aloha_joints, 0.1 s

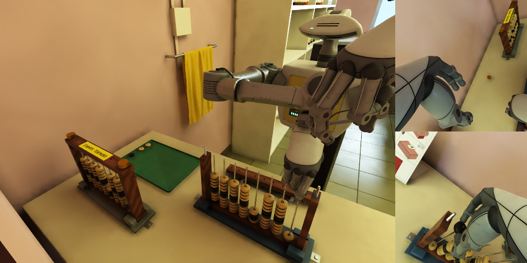R joints 97 22 -70 100 61 -90 88, 616 160 205, 0 0 -100, 99 17 0, 13, tips 16 30 122, 18 71 124, 7 48 70, -11 46 62. L joints 97 58 -47 84 91 -91 21, 702 212 433, 0 0 -100, -87 50 0, 54, tips 13 -16 134, 26 -86 135, 6 -86 135, -11 -44 71. Torso joints 591. Base. Camera 1015 250 577, -59 -64 -49, -71 70 -6
[1.701, 1.014, -0.814, 1.468, 1.584, -1.588, 0.367, 0.52, 0.013, -0.016, 0.134, 0.026, -0.086, 0.135, 0.006, -0.086, 0.135, -0.011, -0.044, 0.071, 1.700, 0.376, -1.227, 1.744, 1.073, -1.572, 1.537, 0.12, 0.016, 0.030, 0.122, 0.018, 0.071, 0.124, 0.007, 0.048, 0.070, -0.011, 0.046, 0.062, 0.591, 0.000, 0.000, 0.000]

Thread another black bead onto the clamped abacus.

[1.701, 1.014, -0.814, 1.469, 1.584, -1.588, 0.367, 0.52, 0.012, -0.015, 0.134, 0.026, -0.086, 0.135, 0.007, -0.086, 0.135, -0.011, -0.044, 0.072, 1.707, 0.378, -1.220, 1.743, 1.082, -1.578, 1.533, 0.15, 0.016, 0.027, 0.122, 0.018, 0.074, 0.124, 0.007, 0.048, 0.070, -0.010, 0.045, 0.063, 0.591, 0.000, 0.000, 0.000]
